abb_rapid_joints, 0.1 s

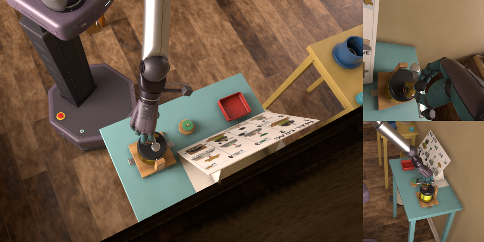R joints -30 56 -54 108 38 17 31, 524 -172 998, 0 2 -100, 38 -92 -2, 28, tips 15 25 124, 24 68 126, 6 68 125, -10 40 66, -21 39 60. Torso joints 819. Base. Camera 686 -430 1891, -10 36 -93, 83 55 12
MoveAbsJ [-30.0,56.3,-54.2,107.7,38.1,16.7,31.3], vmax, fine, tool0;
g_MoveTo 28.2;
Set_thumb [14.8,25.2,124.5];
Set_index [24.0,68.4,125.6];
Set_middle [6.1,68.4,125.4];
Set_ring [-9.7,39.9,66.0];
Set_little [-21.0,39.4,59.8];
Set_torso [818.9];
Set_base [0.0,0.0,0.0];

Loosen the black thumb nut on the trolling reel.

MoveAbsJ [-36.9,74.1,-70.3,95.0,39.2,48.6,66.2], vmax, fine, tool0;
g_MoveTo 29.6;
Set_thumb [15.7,24.3,123.9];
Set_index [24.3,69.6,125.8];
Set_middle [6.0,68.9,125.6];
Set_ring [-9.7,39.9,65.9];
Set_little [-21.6,39.5,59.5];
